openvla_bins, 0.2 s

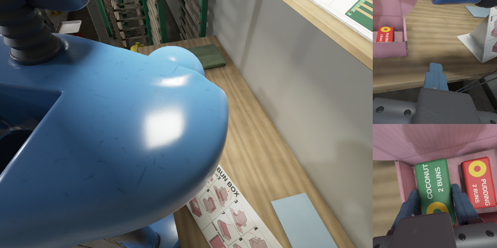R -37 -144 1170, 45 34 83, 27 83 -49, 56. L -223 41 975, 92 26 30, -4 81 -59, 0. Base. Camera 970, -1 -59 -81

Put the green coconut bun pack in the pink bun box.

128 132 133 126 128 127 125 128 128 128 128 128 128 1 128 128 128
